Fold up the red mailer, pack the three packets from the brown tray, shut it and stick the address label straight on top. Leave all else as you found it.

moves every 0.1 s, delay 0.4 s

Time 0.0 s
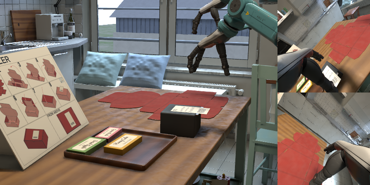C513 R569532661500600500419500558096t515488623i521606624m504606625e642493697 L555557568500600500581500442096t515512623i521394624m504394625e609531493

hold
B500497504
B501490513
B501480525
B502470537
B503462549
B504455558
B505449566
B506444571
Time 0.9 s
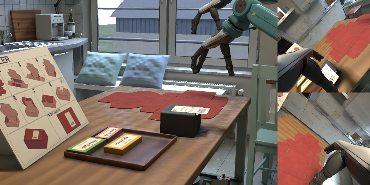C513 R569532660500600500415500552096t515488623i521606624m504606625e639493701 L561557566500600500585500448096t515512623i521394624m504394625e620531496

B507442575
B507441576
B507442575
B506445571
B505449566
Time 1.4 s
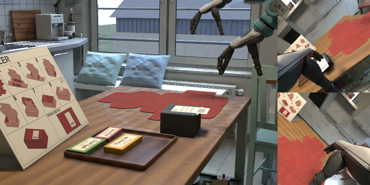C513 R569532657500600500404500529096t515488623i521606624m504606625e626493715 L585557565500600500596500471096t515512623i521394624m504394625e659531511

B504455558
B504462549
B503470539
B501479527
B500489514
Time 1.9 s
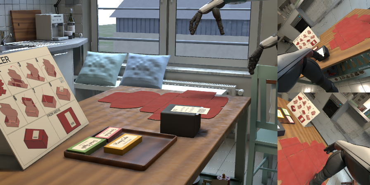C513 R568532655500600500400500504096t515488623i521606624m504606625e609493725 L608557570500600500600500497096t515512623i521394624m504394625e694531537

hold
hold
hold
hold
hold
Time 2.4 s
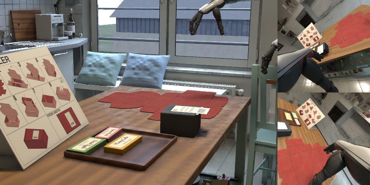C513 R568532654500600500400500495096t515488623i521606624m504606625e603493727 L615557572500600500600500505096t515512623i521394624m504394625e704531547

R500499500
Re499502500 Le498503499
R500500500
R500501500e499504500 Le498504498
hold
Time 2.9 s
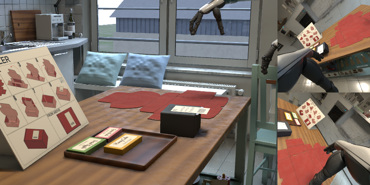C513 R568532654500600500400500495096t515488623i521606624m504606625e603493727 L615557572500600500600500505096t515512623i521394624m504394625e704531547

hold
hold
hold
hold
Li499500500m500504500
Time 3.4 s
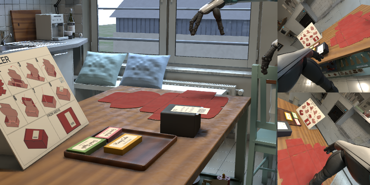C513 R568532653500600500400500495096t515488623i521606624m504606625e602494727 L615557572500600500600500505096t515512623i521394624m504394625e703533547

Li498500500m500524497
Li496500500m501550480
Li495500500m502554456
Lm501532457
Lm501511475
hold
Lm500501495
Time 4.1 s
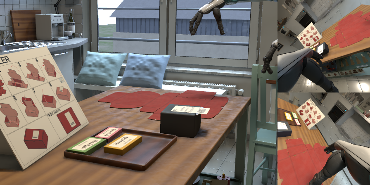C513 R568532653500600500400500495096t515488623i521606624m504606625e602494727 L615557572500600500600500505082t515512623i518395624m505435613e703533547

hold
Ri499500500m500496500
Ri497500500m500476497
Ri496500500m501450480
Ri495500500m502446456
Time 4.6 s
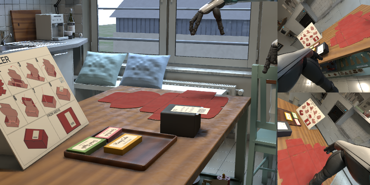C513 R568532653500600500400500495096t515488623i521606624m504606625e602494727 L615557572500600500600500505071t515512623i515396624m506456576e703533547

Rm502467457
Rm501489475
hold
Rm500499495
hold
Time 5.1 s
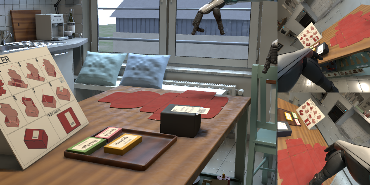C513 R568532653500600500400500495074t515488623i516605624m505548593e602494727 L615557572500600500600500505071t515512623i515396624m506456574e703533547

hold
hold
hold
hold
hold
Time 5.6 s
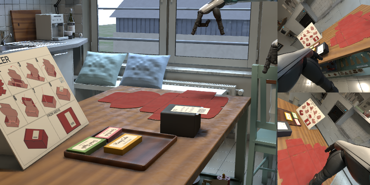C513 R568532653500600500400500495072t515488623i515605624m506544574e602494727 L615557572500600500600500505071t515512623i515396624m506456574e703533547

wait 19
R500503500e500509499 L500503500e499504500
R500509500e500523498 L499509500e499513502
R500517500e499535496 L499516499e498523505
R499522500e499541496 L498524499500500499500e497527505
R500527500e499544495 L498531500500500498500e498526504
R500526499e499540496 L498530500500500498500e499522502
R500523500500500500500e499534496 L499526500e499520500
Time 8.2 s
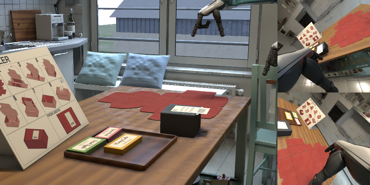C513 R568536654500600500400500495072t515488623i515605624m506544574e602502727 L615561572500600500600500505071t515512623i515396624m506456574e703538548

R500521500e498532496 L499525500500500499500e498520499
R500523500e498534496 L499526500500500498500e497521500
R499522500e498533496 L499526500501500498500e497521500
R500522500e498533495 L499526500501500498500e497521500
R500522500e498533495 L499526500500500498500e497521499
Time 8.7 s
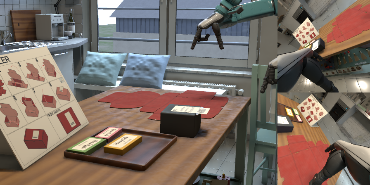C513 R568549654500600500400500495072t515488623i515605624m506544574e602523725 L614576572503600500600497505071t515512623i515396624m506456574e702550549

R500521500e498533494 L498526500500500498500e496521499
R500521500e499535493 L498526500500500498500e496521499
R501518499e499534491 L499523500e496520499
R501512500e499529490 L499516500500500499500e496517498
Re501520491 L500508499
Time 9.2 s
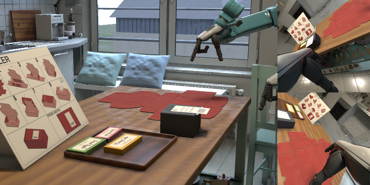C513 R568561654500600500400500495072t515488623i515605624m506544574e600541722 L614590572507600501600493505071t515512623i515396624m506456574e700561548

R501500500
L501500500
R500501500
hold
hold
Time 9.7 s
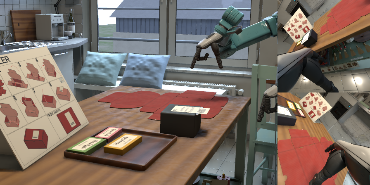C513 R568566653500600500400500495072t515488623i515605624m506544574e600553718 L613597572508600501600492505071t515512623i515396624m506456574e699568548

hold
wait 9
R503505505500496501500t500504501i500491502e500501512 L490497505501508501500t500496501i500505501
R506509511499492502500t500509502i500485502e499500525 L480493510501515502500t500491501i500511501
R507511514499490501500t500512501i500484497e499499532 L476491512502518503500t500488501i500511500
R507511513499490501500t500512499i500489492e499498531 L477491512502519503500t500488500i500507498
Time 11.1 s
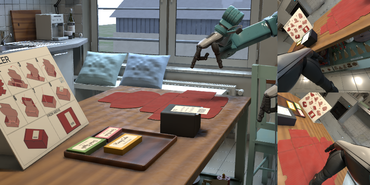C513 R568566653500600500400500495072t515488623i515605624m506544574e600553718 L614597572508600501600492505071t515512623i515396624m506456574e699568548

R507510513499490501500t500510495i500490485e502501528 L477491511502519503500t500489495i500508490
R507510513499490501500t500510489i501490486 L477491511502518503500t500489487i501512482
R507511513499490501500t500511484i500497493 L478491512502518503500t501489484i501510485
R508511513499490501500t501510487i501497497 L479491512502518503500t501491487i500502492
R508511513499490501500t500506499i501494497m500500499 L479491511503518503500i500502498
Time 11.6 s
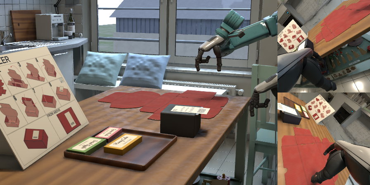C513 R571570659497600499402497480046t515503624i515585619m506544574e601553733 L604593577505600501597495477049t515498624i515411625m506456574e686563541

R507511514499490501500t499499500i500499498m501500500 L479491510503518503500t499498500
R508511514500490501500t499502498i500497499m501500500 L479491510502519503500t500491498i501511497m501500497
R508510513499491501500t500510495i501492498m500500498 L479491510502519504500t500500499i500501500m501500500
R508511513499491501500t501501497i500501501m499500500 L479491511502518504500
R507511514499490501500e515508523 L480491511502518503500
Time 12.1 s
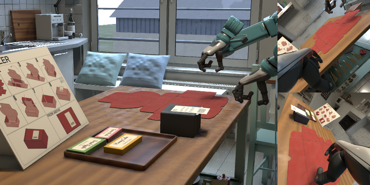C513 R575576666495600496407494463027t516517610i517574607m506544574e606557746 L592588583501600504585501447028t517483607i516423608m506456574e672558538

R508511514499490501500t500496500e516507523 L480491510502518503500
R508510513499490502500 L480492510502518503500
R508510513499490502500 L480493510502518502500
R508511514499490501500 L480496511502518502500
R508511514499490501500 L479499512501519502500
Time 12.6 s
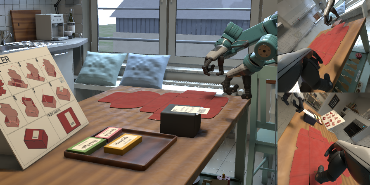C513 R580582673494600494416492447026t517519606i516575608m506543574e613561759 L581584589497600508561508421027t517482606i516425607m507456574e656561542

R508511514499491501500 L479503512501519502500
R508513513500491501500 L478507513501518502500
R507515512500491501500 L478511514500518501500
R507516511499492501500 L478515515500518501500
R506518510499493501500 L478519516500518501500
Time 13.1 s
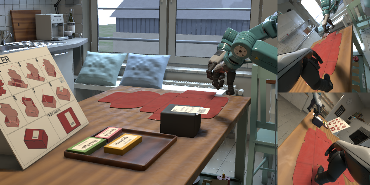C513 R584587680492599491427488432027t516518607i516576608m506543574e622560771 L570581595497599512531513406027t517482606i516425608m507456574e638562552

R504519507499495501500 L479525515500517500500
R502520504500497500500 L481530513499515500500
R501520501 L489535508499509500500
R501518499 L496535504499503501500
R501512499 L500523500
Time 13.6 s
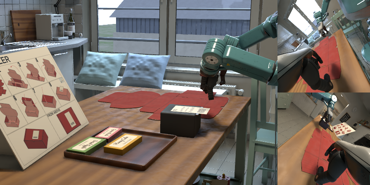C513 R588596685491599489438486423027t516518607i516576608m506543574e630559779 L559589604500599514498515401027t517482606i516424608m507456574e621559567

R500504500
hold
L500500500500500500500
hold
hold
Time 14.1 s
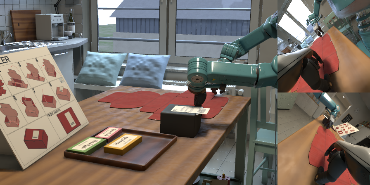C513 R588604686491599489439486422027t516518607i516576608m506543574e632562778 L555604607502599514487514402027t517482606i516424608m507456574e617559574

R499505500 L500504501
R499510500 L500509501
R500512500 L500512501
R500511500 L500511501
R500508500 L500507501
hold
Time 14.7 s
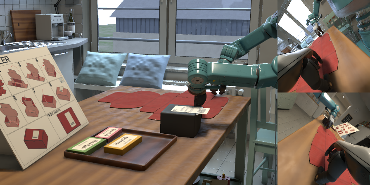C513 R588606686491599489439486422027t516518607i516576608m506543574e633563778 L555606607502599514487514402027t517482606i516424608m507456574e617560575

hold
R498506498 L501505503t500500501
R497505495t502499501 L502504506
R496503493 L502502507
R497502494499499500500 L504501507501499499500
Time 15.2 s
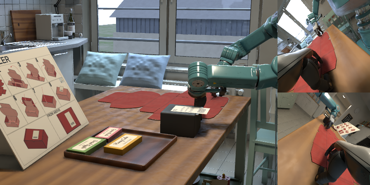C513 R588607686491599490439487422026t515519606i516576608m506543574e633563778 L555607607501599513487513402027t516482606i516424608m507456574e617560575

R497502500499496500500 L510501508501496499500
R497503506499493500500 L518502510501494499500
R496503510499492501500 L522503513501492500500t502498499
R496503511499492501500 L523503514502491500500t503497498
R496503510499492500500t500502499 L523503514502491499500t504496498
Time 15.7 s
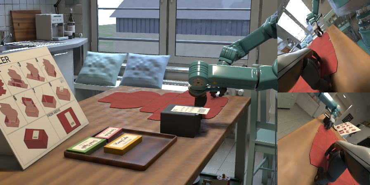C513 R587607685492599490441487420028t517516607i516576608m506543574e631563777 L557607609501599513489513401029t514484608i516424608m507456574e620563573

R496503509499491500500t500503499 L524503514502492499500
R496503509498491500500 L524503515502492499500t505495498
R496503510498492500500t500504499e499488506 L524503516502492499500t505494497
R497503509499492500500t500502500i500499500 L523503515501491499500e524508489
R497503509499492500500t500504500i500496499m500500499 L523503515501491499500t502496499i500503499
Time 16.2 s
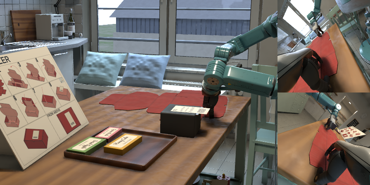C513 R586607691494599489454488412029t516515607i516576608m506543574e632556782 L568607613498599512504513401030t514485608i516424608m507456574e633571565

R497503509499492500500t501508499i501492498m500500497 L524502516502491499500t501493499i501507498m500500497
R497503509499491500500t501510499i501492498 L524502515502491499500t502490498i502510497
R497503510499491500500t501508499i501496499m500500497 L523502514502492499500t503490499i501506499m500500497
R498502509499492500500t501505500i500502501m500500497 L521501512501492499500t503493499i500500501m500500497
R499496504t501503500i499504501m500500497 L514496510t503496500i499496502m500500497
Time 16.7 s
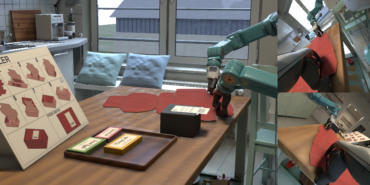C513 R585607697495599488468487406027t515515607i517571606m506544573e632550785 L579607617496599512519513403028t514484608i517428606m507456573e645575559

R499490499t501501500i499504501m501500497 L506489508t503498500i499495502m500500497
R500483494t501500499i499504501m501500497 L501483508501499500500t502500499i499496501m500500497
R501480490t501500499m500500499 L500480509t501500499i499497501m500500497
R502479486t501502498m500500501 L500479513m500500499
R502479482t501506497i500499500m500501500 L500479517t501496498
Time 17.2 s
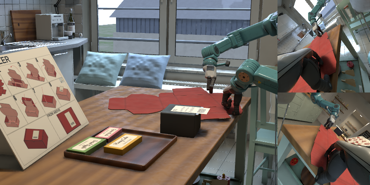C513 R583605702496599487478487403025t515517609i517570606m506544568e633549786 L587605621496599512529513405025t515482609i517430606m507456568e652576556

R502480478t501509496i500498500m500501498 L500481522t502493497i500499501
R503481473498499499500t501512496 L501483527t502489495i500500501m500500499
R504484467t501514494m500500497e481501485 L501486533m500499498
R505488463t501517493i499506504 L501489538
R500501502500500500500t501520492i498509506 L500501498500500500500i499493504m500499498
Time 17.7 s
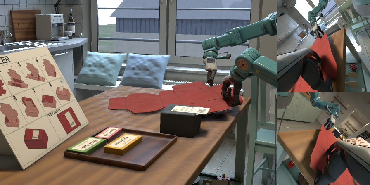C513 R583596698496599488477487403033t515508612i518568604m507544566e630546785 L586595624495599512530513405035t514493613i517431605m507456566e648574557

Rt500506497 Lt500493496
hold
Lt500498499
Rt501501499
Rt500496500i499505501m500499508 Lt500504501i499495501m499501508
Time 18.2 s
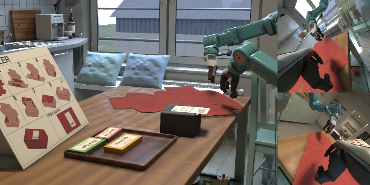C513 R583593696496599487477487404022t516520607i517571607m507544563e629546785 L586593626495599512530512406023t516479607i517429607m507455563e646573557

L501500500
Lt500504500
R489500503500499501500i500501500m500500505 L492500500500499501500m500501505
R471499508500498503500 L476499500499498503500
R457499512500497505500 L464499500498497505500
